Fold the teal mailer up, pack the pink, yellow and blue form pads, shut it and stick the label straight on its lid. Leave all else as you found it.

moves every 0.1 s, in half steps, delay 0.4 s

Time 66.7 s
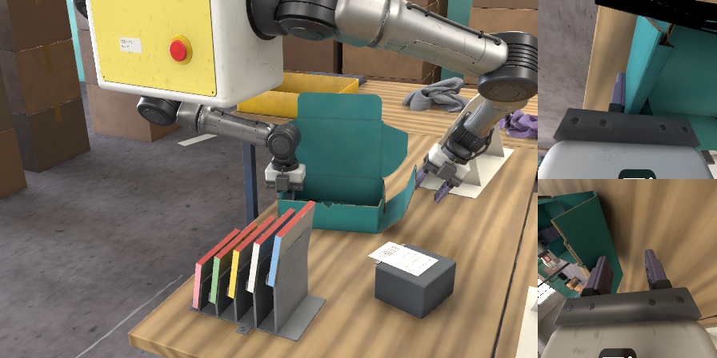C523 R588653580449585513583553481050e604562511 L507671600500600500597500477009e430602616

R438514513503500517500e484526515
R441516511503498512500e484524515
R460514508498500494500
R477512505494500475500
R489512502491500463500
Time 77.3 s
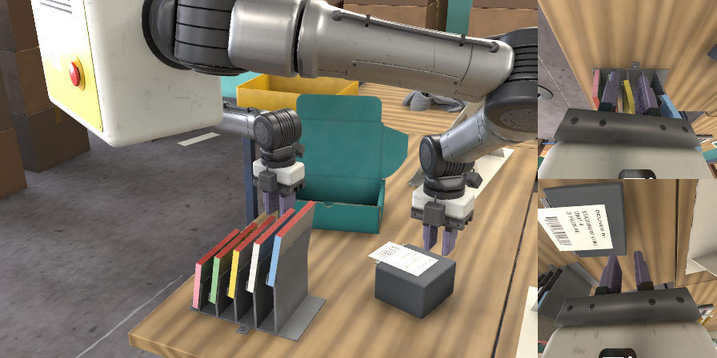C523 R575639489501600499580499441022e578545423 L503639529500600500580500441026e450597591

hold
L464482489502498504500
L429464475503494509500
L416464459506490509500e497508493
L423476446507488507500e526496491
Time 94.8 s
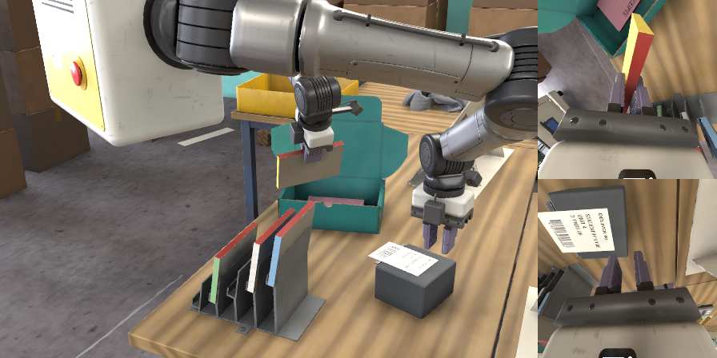C523 R575639490501600499581499441022e578546424 L522620558496588547525547415012e486544599

L540558586523540506500e485542504
L528550565518530505500e482542505
L513524531
L504506505
L502502497500502500500
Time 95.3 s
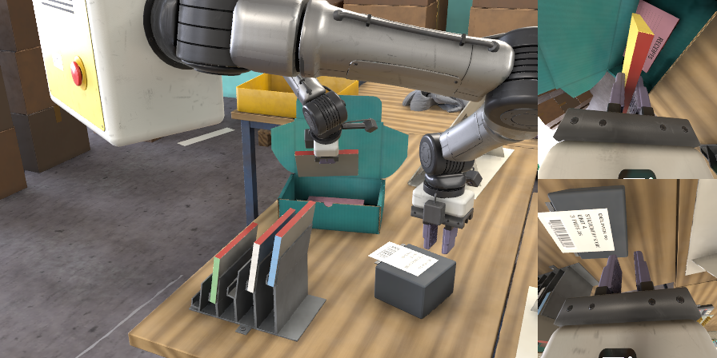C523 R575639490501600499581499441022e578546424 L533631583510578562491563423012e483545602

L500500497
hold
L501516506501500498500
L506546516504500498500e491546492
L504564522507500497500e488564486
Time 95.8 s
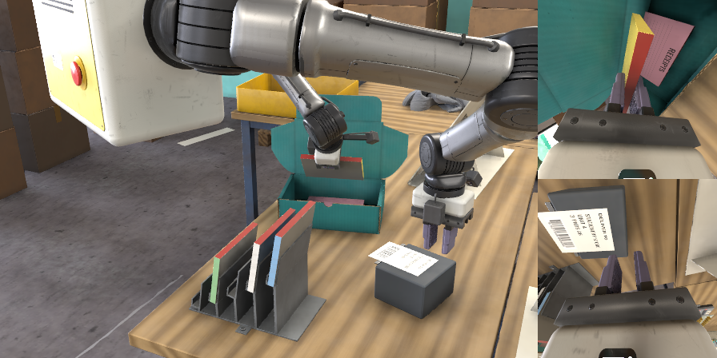C523 R575639490501600499581499441022e578545424 L535636590515574565482567428012e481550602

L504566522508500499500
L505556518
L505546511
L501530506
hold
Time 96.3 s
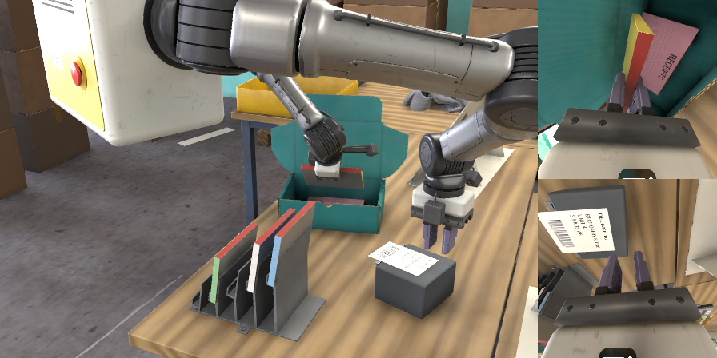C523 R575639490501600499581499441022e578546424 L536646593516572568483570430012e480558601

hold
hold
hold
L500500500500500500540
L502500501500500500540
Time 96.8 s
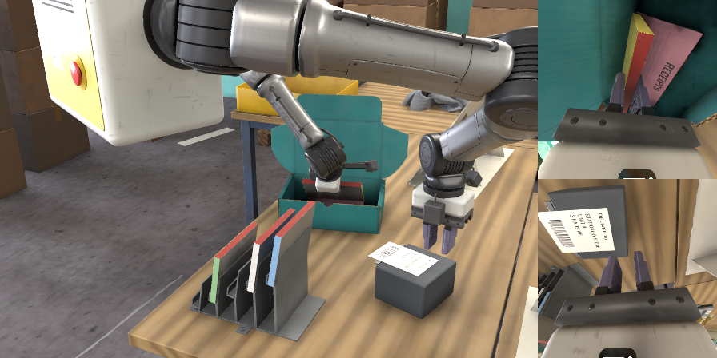C523 R575639490501600499581499441022e578545424 L537655595516571569483571431012e480566597

L500500500501500498540
L500500500501500498540
L500500500500500500540
L500498500500500500540
L500498500500500500540
L500500500500500500533
hold
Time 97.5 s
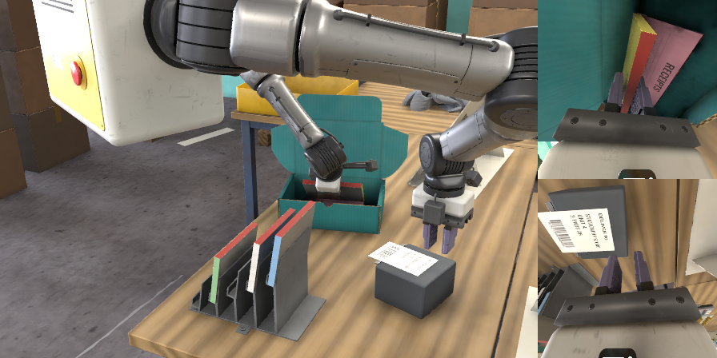C523 R575639490501600499581499441022e578545424 L537655595517570569484571431020e480566597

L500500500
hold
hold
L500502503497500500500
L501508506492500501500
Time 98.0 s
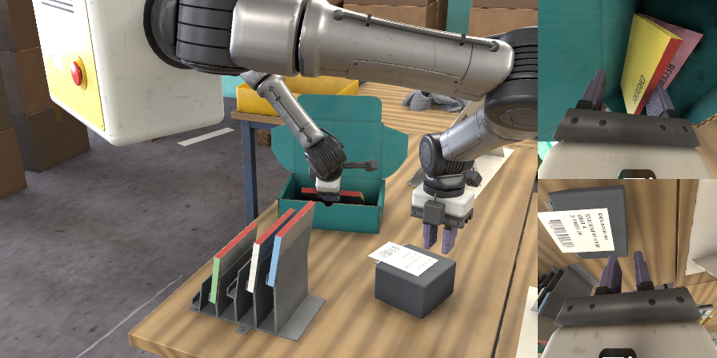C523 R575639490501600499581499441022e578545424 L537655595517571569483571431065e480566597

L501516506482498505500
L500524503474498506500
L500530497468500507500
L499532492465502508500
L496532488464500509500
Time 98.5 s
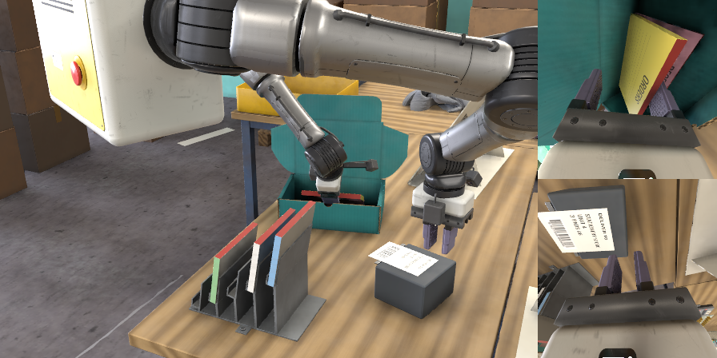C523 R575639490501600499581499441022e578545424 L537656596516574566483568428071e479566597

L496528485464500509500e492506504
L496524485468500507500
L498516486471500507500
L494490484479500505500
L497446481
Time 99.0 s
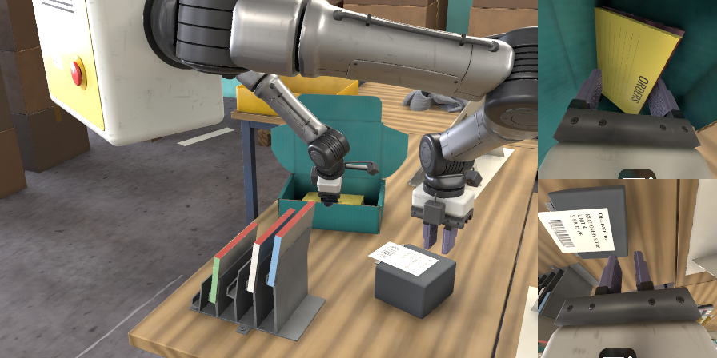C523 R575639490501600499581499441022e578545424 L536664594509591541479542412071e475568599

L497416481497500500500
L495408479e493440534
L495430482e500452522
L497466491
hold
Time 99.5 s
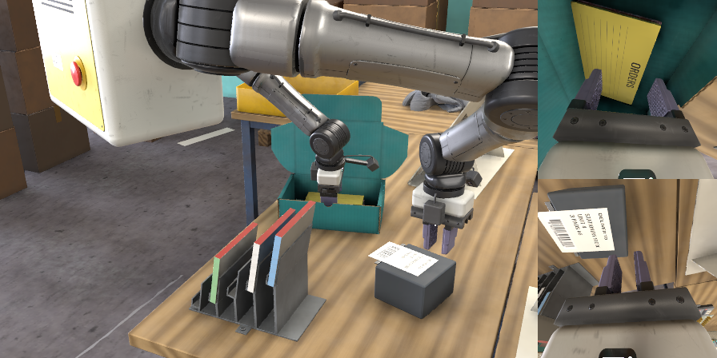C523 R575639490501600499581499441022e578546424 L535659590506597524477525406071e473566602

hold
hold
hold
L486482464500486500460
L473466427498470499460
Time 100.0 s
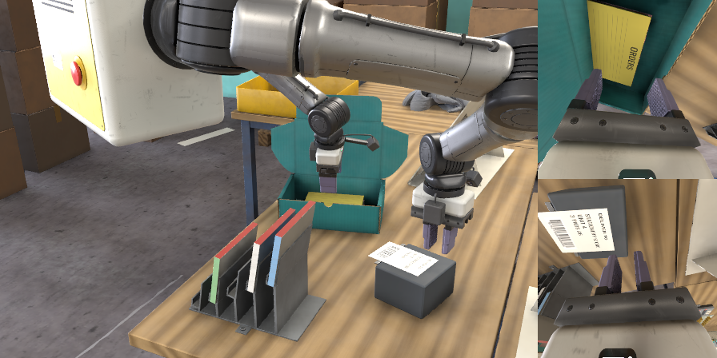C523 R575639490501600499581499441022e578545424 L534648587505597524478524406071e472557607

L466458408498464499460
L464458412498464499500
L464456412498464499460e517496490
L466458413498464499468e520498485
L467456411498464499500e523502482
L467458411497464500500e523508477
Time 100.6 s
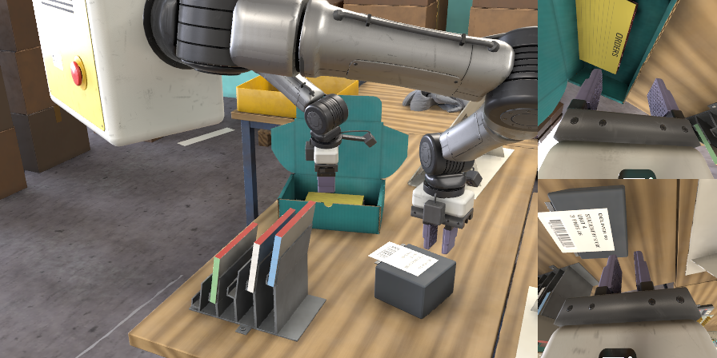C523 R575639490501600499581499441022e578545424 L530642575502597524494524403067e472557607

L468458409497464500500e525512474
L471458409498466499500e530512467
L474458408498466499500e533514462
L476458408498464499500e537514457
L479460407498464499500
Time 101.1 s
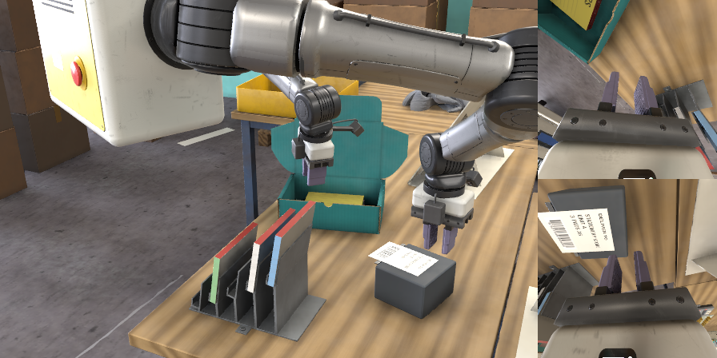C523 R575639490501600499581499441022e578546424 L521630551496597522526522406026e477557603

L481462404498464499500
L487466403497464500500
L489470400497464500500e542516429
L493480398498462499500e550494425
L498490398498462499500e545498422
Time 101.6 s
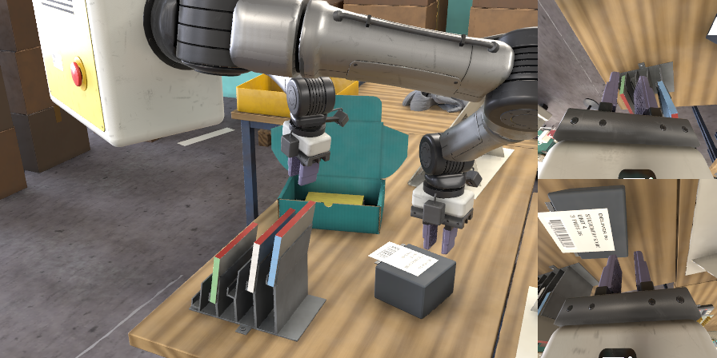C523 R575639490501600499581499441022e578546424 L514619527491598518555520419026e486561593

L499508400496460499500e530520421
L499526407494462501500
L497536442496476499500
L495536482498492499500
L494536505
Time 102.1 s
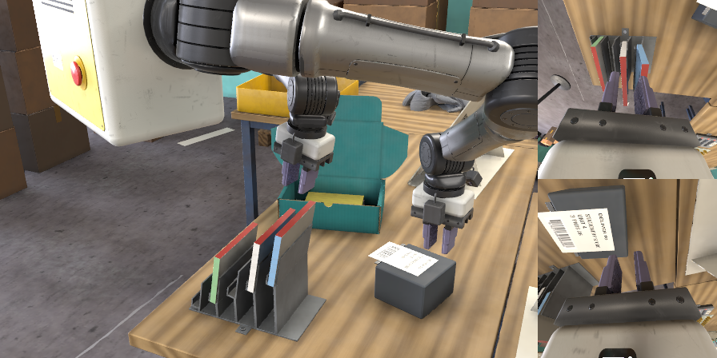C523 R575639490501600499581499441022e578545424 L511612500486598513579519442026e498563574

L494538505
L494536501
L495532504
L498518503
hold
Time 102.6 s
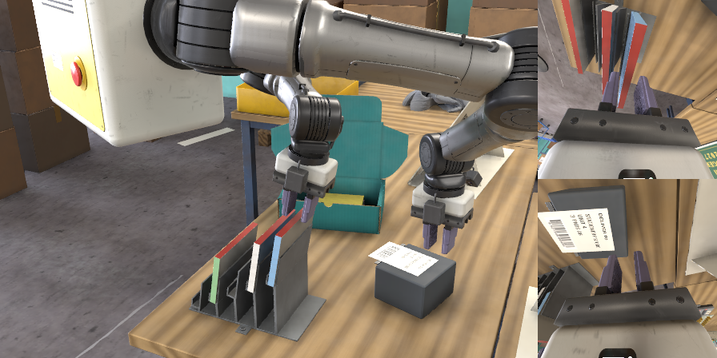C523 R575639490501600499581499441022e578546424 L510621488484598508588518457026e499571564

L500500500
hold
hold
hold
L500500500500500500494
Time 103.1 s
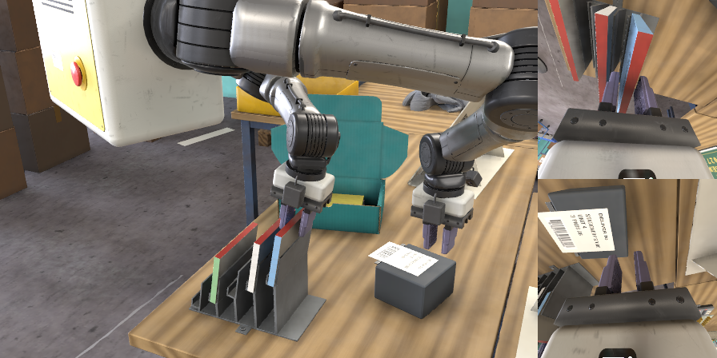C523 R575639490501600499581499441022e578546424 L510627488484598508588518456026e497574564

hold
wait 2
L500500500500500500494
hold
L500500500500500500495
hold
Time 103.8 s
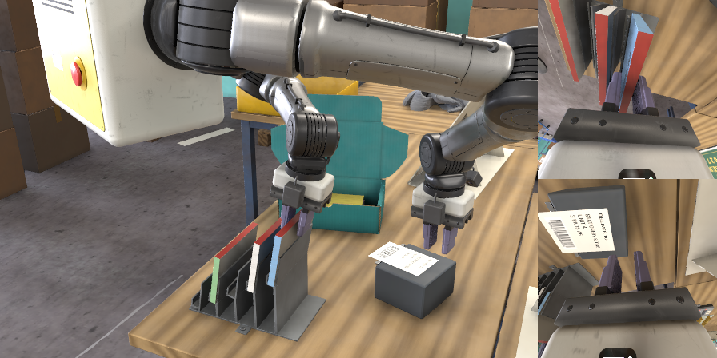C523 R575639490501600499581499441022e578546424 L509627488484598508588518456020e497574564

L500500500500500500496
hold
L501494498
L503482500
L504466498500502500500
L507450497
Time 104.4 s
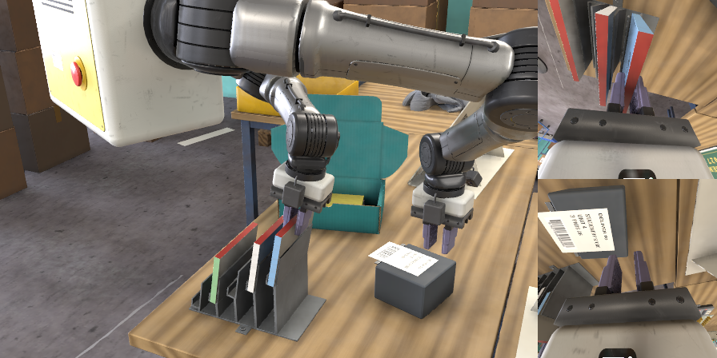C523 R575639490501600499581499441022e578546424 L509627488484598508588518456012e497574564

L508440496
L508436496e518464498
L512434514502506504500
L522432545503520509500e515434530
L528442575504532512500e511416551
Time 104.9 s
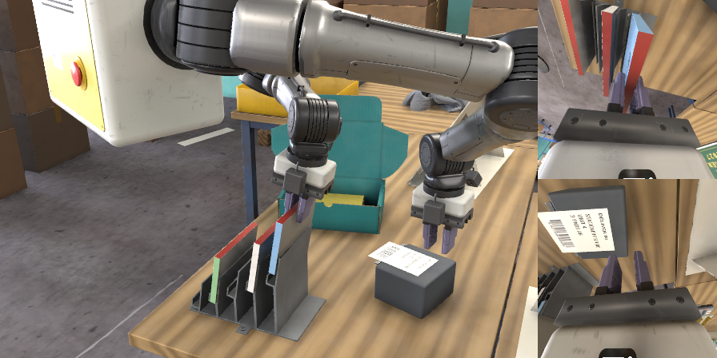C523 R575639490501600499581499441022e578546424 L510619488484598508588518455012e499571564

L531460595506538512500e501420559
L528482603511538508500e494422557
L526498606514538505500e489436551
L523512606513538502500e480456554
L522522605513536502500e475474551
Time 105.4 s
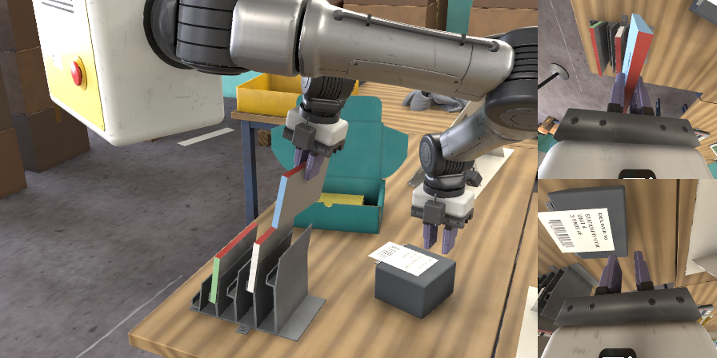C523 R575639490501600499581499441022e578545424 L516603499480597513578524442012e502556570

L521528603514536500500e475482543
L521532603514536500500e474486541
L520536601515536503500e475490536
L520538601515534503500e476488534
L521540600516534501500
